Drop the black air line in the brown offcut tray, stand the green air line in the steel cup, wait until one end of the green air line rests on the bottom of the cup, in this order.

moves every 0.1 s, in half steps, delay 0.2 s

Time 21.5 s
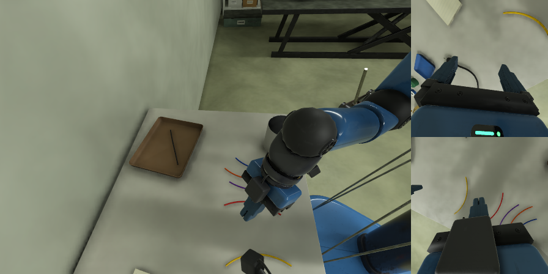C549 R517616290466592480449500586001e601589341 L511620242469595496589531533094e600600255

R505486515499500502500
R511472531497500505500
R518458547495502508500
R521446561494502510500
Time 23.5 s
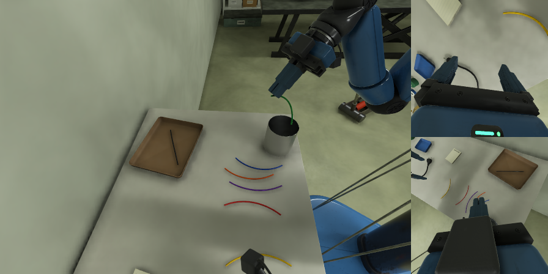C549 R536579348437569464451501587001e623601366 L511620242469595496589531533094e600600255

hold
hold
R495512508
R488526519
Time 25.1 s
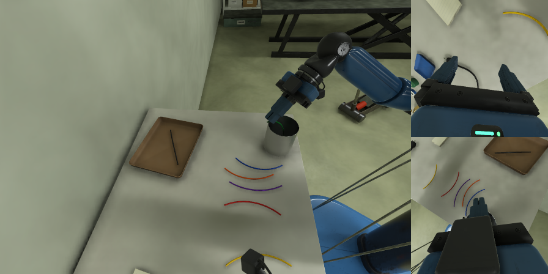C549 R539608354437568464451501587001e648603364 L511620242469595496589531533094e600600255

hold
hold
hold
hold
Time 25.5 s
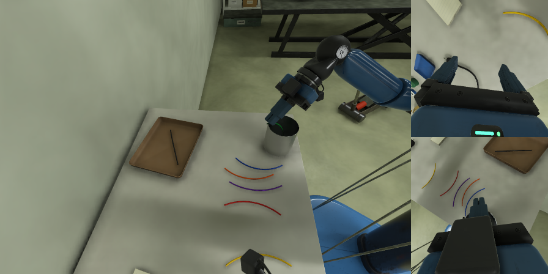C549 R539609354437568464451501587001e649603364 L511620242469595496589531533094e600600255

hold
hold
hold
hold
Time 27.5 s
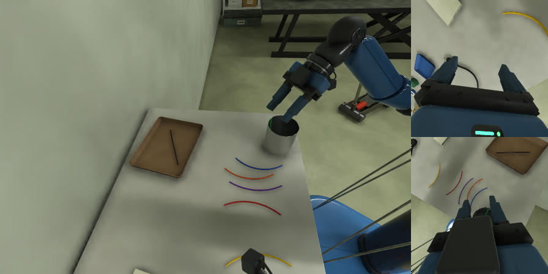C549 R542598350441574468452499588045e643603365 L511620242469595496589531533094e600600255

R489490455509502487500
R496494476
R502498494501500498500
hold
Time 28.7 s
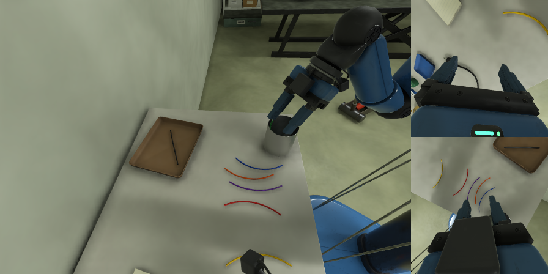C549 R540595337450584477454497588045e625601362 L511620242469595496589531533094e600600255

hold
hold
hold
hold
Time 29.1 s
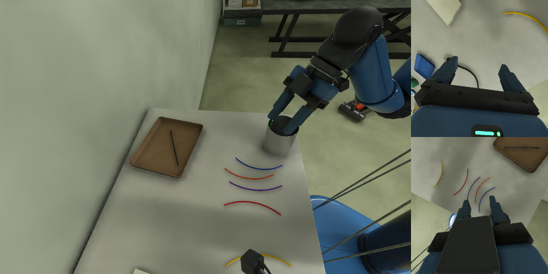C549 R540595337450584477454497588045e625601362 L511620242469595496589531533094e600600255

hold
hold
hold
hold
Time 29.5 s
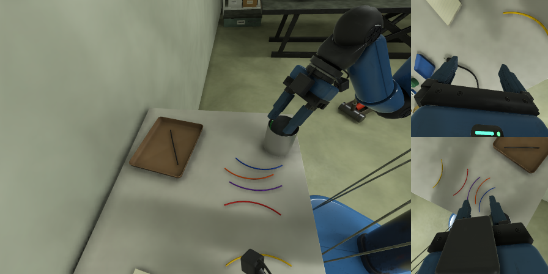C549 R540595337450584477454497588045e625601362 L511620242469595496589531533094e600600255

hold
hold
hold
hold
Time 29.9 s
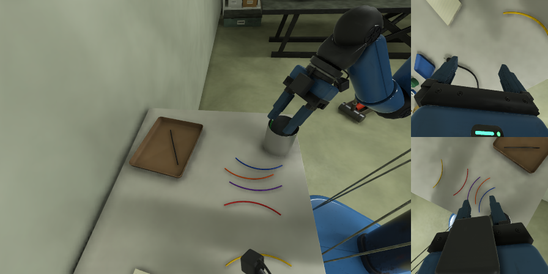C549 R540595337450584477454497588045e625601362 L511620242469595496589531533094e600600255

hold
hold
hold
hold
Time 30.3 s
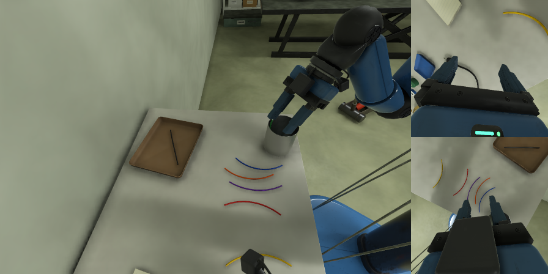C549 R540595337450584477454497588045e625601362 L511620242469595496589531533094e600600255

hold
hold
hold
hold
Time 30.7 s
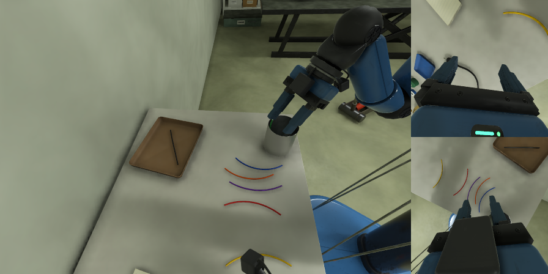C549 R540595337450584477454497588045e625601362 L511620242469595496589531533094e600600255

hold
hold
hold
hold
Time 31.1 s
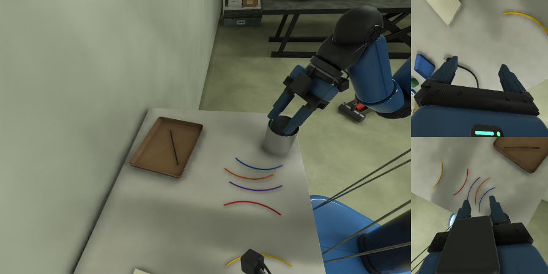C549 R540595337450584477454497588045e625601362 L511620242469595496589531533094e600600255

hold
hold
hold
hold
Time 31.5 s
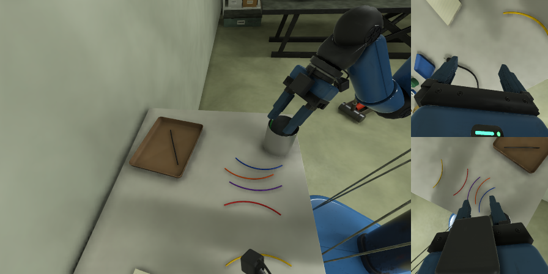C549 R540595337450584477454497588045e625601362 L511620242469595496589531533094e600600255

done
